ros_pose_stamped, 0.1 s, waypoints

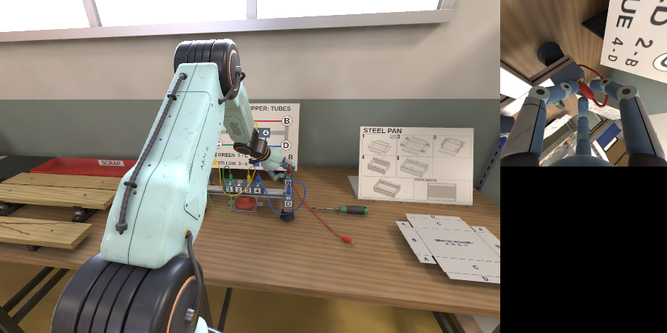R 665 -177 129, 47 -56 -68, 48 -48 73, 22, tips 0 -17 145, 18 9 146, -17 9 146. Base. Camera -146 -159 578, 87 14 -47, 14 -99 -3
pose: {position: {x: 0.6651, y: -0.1774, z: 0.1294}, orientation: {x: 0.852, y: 0.340, z: 0.128, w: 0.378}}
gripper: {position: 0.0222}
thumb: {thumb_x: 0.0000, thumb_y: -0.0174, thumb_z: 0.1454}
index: {index_x: 0.0182, index_y: 0.0091, index_z: 0.1461}
middle: {middle_x: -0.0173, middle_y: 0.0090, middle_z: 0.1459}
base: {forward: 0.0000, left: 0.0000, turn_left: 0.000}

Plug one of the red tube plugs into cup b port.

pose: {position: {x: 0.6651, y: -0.1774, z: 0.1313}, orientation: {x: 0.859, y: 0.339, z: 0.125, w: 0.363}}
gripper: {position: 0.0254}
thumb: {thumb_x: 0.0000, thumb_y: -0.0215, thumb_z: 0.1468}
index: {index_x: 0.0190, index_y: 0.0098, index_z: 0.1461}
middle: {middle_x: -0.0181, middle_y: 0.0096, middle_z: 0.1461}
base: {forward: 0.0002, left: 0.0003, turn_left: 0.000}
